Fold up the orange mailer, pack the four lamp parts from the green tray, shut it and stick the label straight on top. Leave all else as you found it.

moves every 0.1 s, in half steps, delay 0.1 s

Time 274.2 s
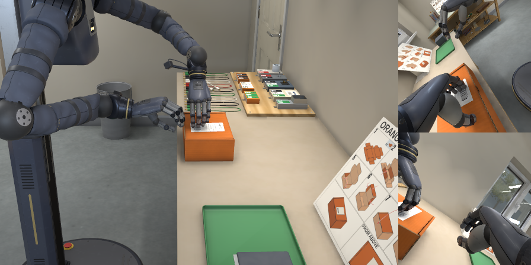C524 R488630551570572504572430504018t515530624i521563625m504563625r487564622l473566609e399599479 L501648608500600505490495599065t515493624i521413626m504413625r487412622l472411609e466580698

R503498492 L501498503
R501500498500500500500 L507486504
L527484503
L546490501
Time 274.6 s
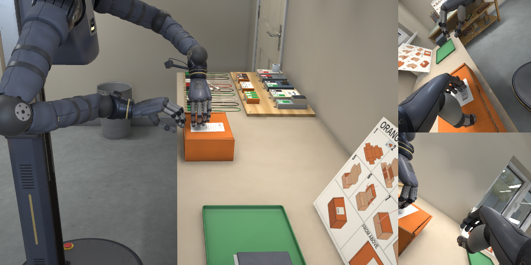C524 R489629549569572504572431504018t515530624i521563625m504563625r487564622l473566609e400595476 L502646609499600505490495599065t515493624i521413626m504413625r487412622l472411609e466579698

L561496502e522492474
L568500504
L558504505
L539508503
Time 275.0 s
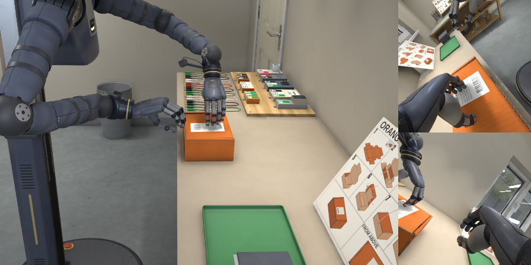C524 R489629549569572504572431504018t515530624i521563625m504563625r487564622l473566609e400596476 L516646609499600505490495599065t515493624i521413626m504413625r487412622l472411609e470578692

L519516500
L506520500
L500504500
L499492504
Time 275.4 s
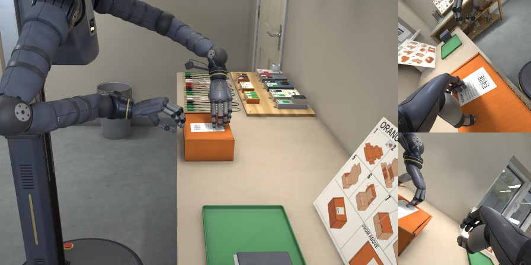C524 R488629549569572504572431504018t515530624i521563625m504563625r487564622l473566609e400595476 L519647609500600504490496599064t515493624i521414626m504414625r487412622l472411609e471580690

L497474508m500499501
L493462514500498500500
L478464533498494499500
L465472552494492498500e465480566
